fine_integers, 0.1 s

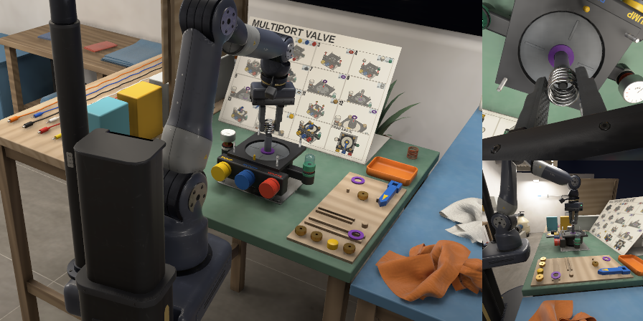R 480 -85 166, 4 4 -100, -47 88 1, 31. Base. Camera -966 -470 870, 84 27 -48, 32 -95 4
47990,-8519,16597,-7549,30022,404,3133,0,0,0

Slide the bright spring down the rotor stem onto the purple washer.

48039,-8510,16051,-7520,29895,507,2836,-15,9,0
